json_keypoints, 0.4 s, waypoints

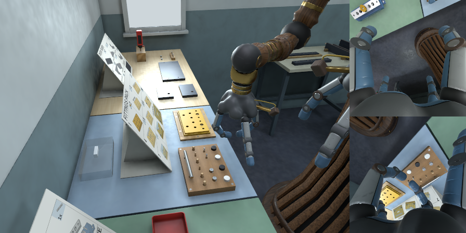R 569 -71 151, 0 -1 -100, 99 -14 0, 16, tips 0 -18 163, 141 0 162, 0 18 163, -141 0 162. L 491 239 362, 0 -1 -100, 26 -97 0, 195, tips 0 110 179, 110 0 179, 0 -110 179, -110 0 179. Base. Camera 942 494 672, -23 -80 -56, -96 28 -2
{"right": {"points": [568.6, -70.0, 271.0, 551.2, -68.1, 150.9, 586.6, -73.1, 151.0], "thumb": [0.0, -17.7, 162.6], "index": [140.9, 0.0, 162.1], "middle": [0.0, 17.7, 162.8], "ring": [-140.9, 0.0, 162.1]}, "left": {"points": [491.5, 240.0, 482.3, 519.2, 135.4, 362.8, 463.1, 343.4, 361.9], "thumb": [0.0, 109.7, 178.8], "index": [109.8, 0.0, 178.8], "middle": [0.0, -109.8, 178.8], "ring": [-109.8, 0.0, 178.8]}, "base": [0.0, 0.0, 0.000]}

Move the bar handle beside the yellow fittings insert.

{"right": {"points": [567.5, -69.9, 271.6, 550.1, -68.0, 151.5, 585.5, -73.0, 151.6], "thumb": [0.0, -17.7, 162.1], "index": [144.3, 0.0, 158.5], "middle": [0.0, 18.0, 163.1], "ring": [-144.8, 0.0, 158.5]}, "left": {"points": [490.3, 240.2, 482.7, 518.0, 135.7, 363.1, 461.9, 343.7, 362.3]}, "base": [30.7, -4.9, 0.000]}
